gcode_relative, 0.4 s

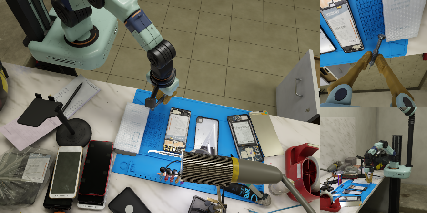R 377 -150 60, 6 9 -99, -90 44 -1, 11. Camera 420 -546 719, -6 48 -88, 98 20 4

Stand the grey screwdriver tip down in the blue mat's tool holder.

G91 G1 X-7.7 Y-54.0 Z24.0 A-15.0 B5.6 C1.1 S0.0
